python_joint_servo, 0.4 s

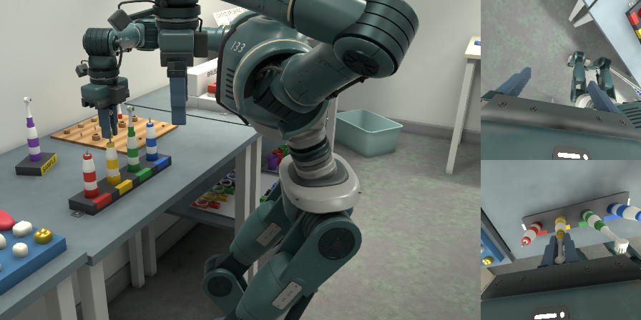R joints 92 19 -85 100 -87 96 111, 417 -20 958, 0 0 -100, -51 -86 0, 13. L joints 32 121 4 127 135 -102 34, 233 345 1138, 0 0 -100, 0 -100 0, 110. Torso joints 349. Base. Camera 199 1117 1381, -7 -91 -40, -100 8 1
right.servo_j([1.602, 0.331, -1.475, 1.737, -1.525, 1.673, 1.944])
right.gripper.move(0.013)
left.servo_j([0.550, 2.108, 0.075, 2.208, 2.358, -1.776, 0.587])
left.gripper.move(0.110)
torso.move(0.349)
base.move(0.000, 0.000, 0.000)

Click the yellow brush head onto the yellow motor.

right.servo_j([1.575, 0.333, -1.495, 1.741, -1.556, 1.647, 1.944])
right.gripper.move(0.000)
left.servo_j([0.545, 2.108, 0.077, 2.206, 2.357, -1.775, 0.586])
